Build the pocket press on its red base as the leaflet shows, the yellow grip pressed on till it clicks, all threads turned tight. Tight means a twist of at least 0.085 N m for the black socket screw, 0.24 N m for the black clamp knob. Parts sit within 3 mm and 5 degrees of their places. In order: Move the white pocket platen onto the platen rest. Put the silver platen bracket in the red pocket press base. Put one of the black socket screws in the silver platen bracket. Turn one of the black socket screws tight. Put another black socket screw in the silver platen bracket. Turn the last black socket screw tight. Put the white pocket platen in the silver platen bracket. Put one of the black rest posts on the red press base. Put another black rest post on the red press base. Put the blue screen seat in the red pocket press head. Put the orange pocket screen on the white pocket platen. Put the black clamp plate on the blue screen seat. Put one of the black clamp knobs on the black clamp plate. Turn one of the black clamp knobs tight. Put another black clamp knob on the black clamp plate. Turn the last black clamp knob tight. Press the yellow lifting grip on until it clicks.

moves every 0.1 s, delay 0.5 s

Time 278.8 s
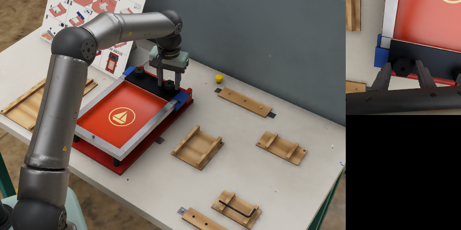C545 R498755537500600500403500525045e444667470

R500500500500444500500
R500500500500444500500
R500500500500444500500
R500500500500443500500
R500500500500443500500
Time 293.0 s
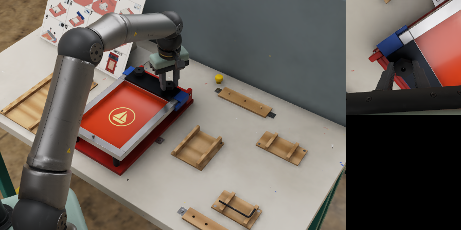C545 R498756537500600500406500467032e449666468

R500500500500509500500
R500501500500491500500
R500501500500475500500
R500500500500461500500
R501499499500450500500
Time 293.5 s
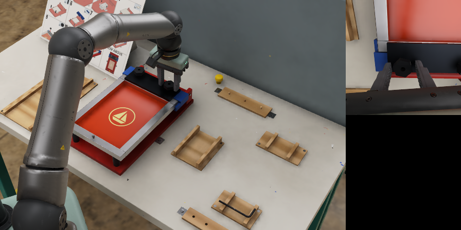C545 R498756537500600500415500553044e442668471

R500500500500445500500
R500501500500444500500
R500500500500443500500
R500499500500443500500
R500500500500444500500
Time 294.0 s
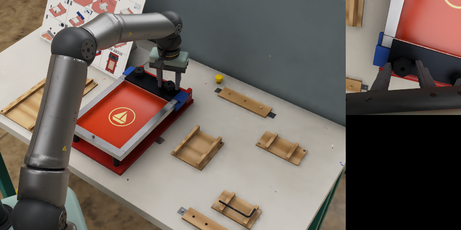C545 R497756537500600500401500515044e444667470

R500500500500444500500
R500500500500444500500
R500500500500444500500
R500500500500443500500
R500500500500443500500
